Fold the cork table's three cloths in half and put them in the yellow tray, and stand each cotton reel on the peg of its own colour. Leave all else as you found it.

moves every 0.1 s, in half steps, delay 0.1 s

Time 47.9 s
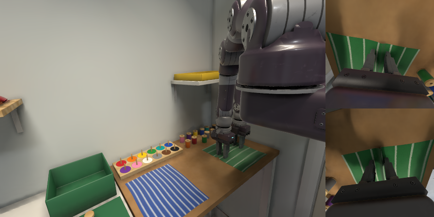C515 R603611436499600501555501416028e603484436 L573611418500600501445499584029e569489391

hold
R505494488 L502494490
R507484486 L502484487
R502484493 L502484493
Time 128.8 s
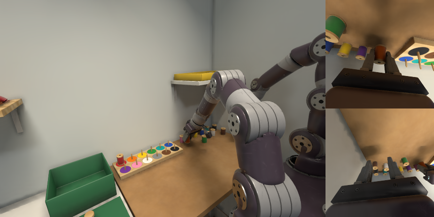C515 R608581443481594528417500444044e635492370 L533599451468583546418500443031e555514366

L478456468
L453476464500500500500
L434490462
L425496461
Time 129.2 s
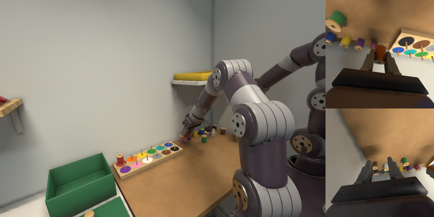C515 R608581443481594528417500444044e635492370 L529590444468583546417500444031e553507358

L426496463
L426496463
L426496463
L425496461
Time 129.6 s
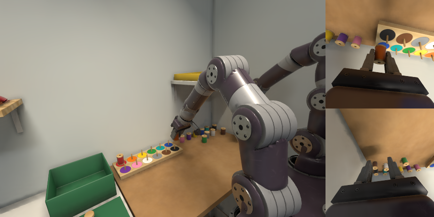C515 R608581443481594528417500444044e635492370 L514589436469583546417500444031e547505353

L425496461
L426496463
L426496463
L425498461
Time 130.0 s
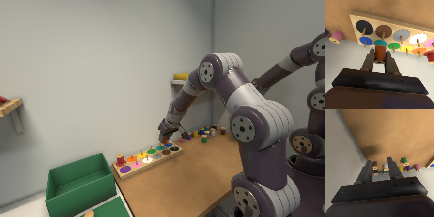C515 R608581443481594528417500444044e635492370 L498589429469583546417500444031e541503350

L425496461
L425498464
L425498467
L423504474
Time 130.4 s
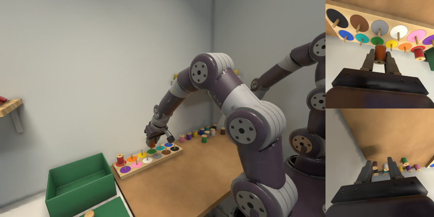C515 R608581443481594528417500444044e635492370 L482589421469583546417500444031e535503347

L422508482
L426510487
L436510489
L451506492
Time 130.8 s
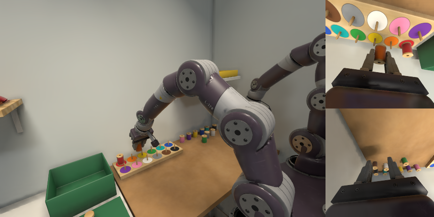C515 R608581443481594529417500444044e636492370 L466590417469583546417500444031e526507348

L465502496
L482500497
L496500498
hold
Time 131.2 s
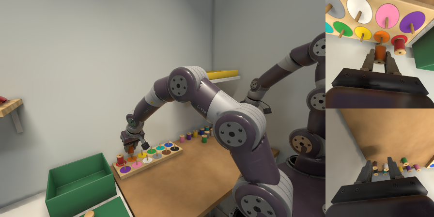C515 R607581443481594529417501444044e635492370 L457592416469583546417500444031e521510349

hold
hold
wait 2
L504498499
hold
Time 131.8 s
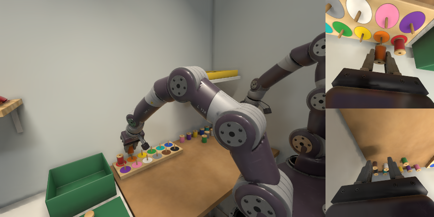C515 R607581443481594528417501444044e635492370 L457592416468583546417500444031e521510349

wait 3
L503498497
L503500497
L503502497
L503502497
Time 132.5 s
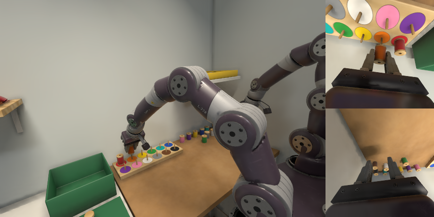C515 R608581443481594528417501444044e635492370 L458592416468583546417500444031e521510349

L502504499
L502506499
L502508499
L502510499
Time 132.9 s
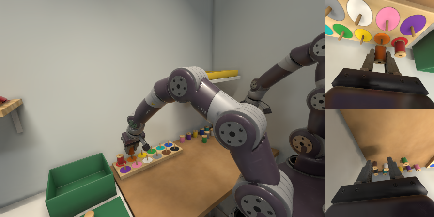C515 R608581443481594529417501444044e635492370 L458594416468583546417500444031e521511349

L502512499
L502514499
L502516499
L502516499
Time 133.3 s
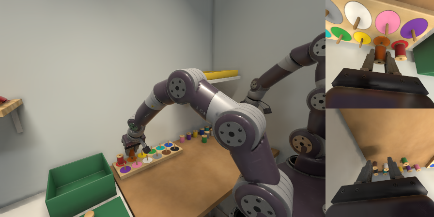C515 R608581443481594529417501444044e635492370 L458597416468583546417500444031e520512350

L502514499
L502512499
L502508499
hold
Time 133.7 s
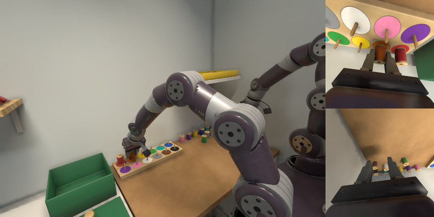C515 R608581443481594529417501444044e635492370 L458600416468583546417500444031e519513351

hold
L502498499
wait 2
L502498499500500500510
hold
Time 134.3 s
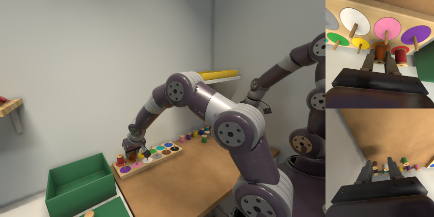C515 R608581443481594529417501444044e635492370 L458601416468583546417500444034e519514351

hold
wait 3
L506480492
L511462485
L520446480
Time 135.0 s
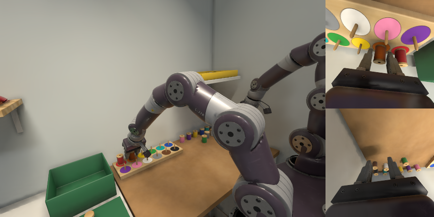C515 R607581443481594528417501444044e635492370 L458600415468583546417500444041e520513350

L530444483
L549458495
L566478510499502498500
L575492517499504498500
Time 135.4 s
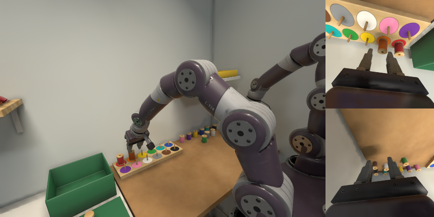C515 R608581443481594529417501444044e635492370 L465589413468583546417500444041e527506345

L581498521500504500500
L582500522500504500500
L583498524
L583500524502504499500
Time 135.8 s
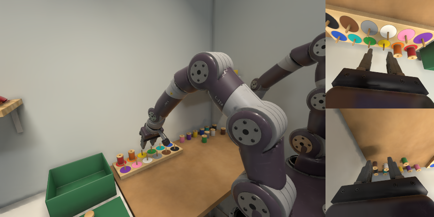C515 R608581443481594528417501444044e635492370 L481589417469583547416499446041e535502345

L585500522
L585500522499504498500
L583500524499504498500
L583502524499504498500
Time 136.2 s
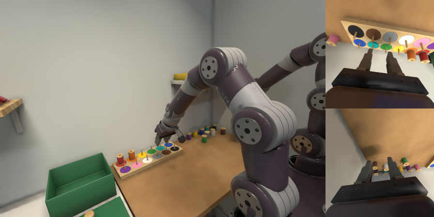C515 R608581443481594529417501444044e635492370 L499589422470583547415499447041e542501345

L585502522502504499500
L585500522502506499500
L583502524
L582504525499504498500
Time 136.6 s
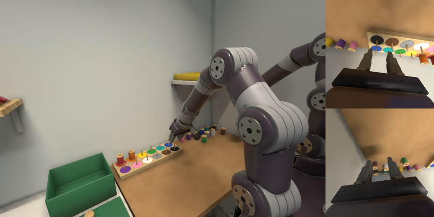C515 R608581443481594528417501444044e635492370 L516589427471583548414499450041e549501345

L580506529
L577510532500504500500
L574516537502504499500
L573518540502504499500
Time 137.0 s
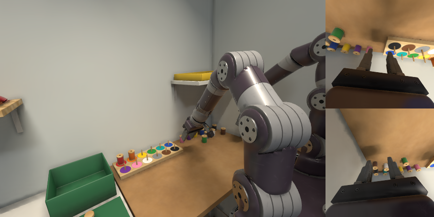C515 R608581443481594529417501444044e635492370 L533590433472583548413499451041e554504348

L572518541
L572518541500504500500
L571518540
L565516537500504497500
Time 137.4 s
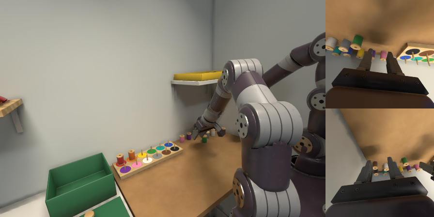C515 R608581443481594529417501444044e636492370 L548594442473583549412499453041e560509356

L557514533500504497500
L545510525502504499500
L533506517
L516502507
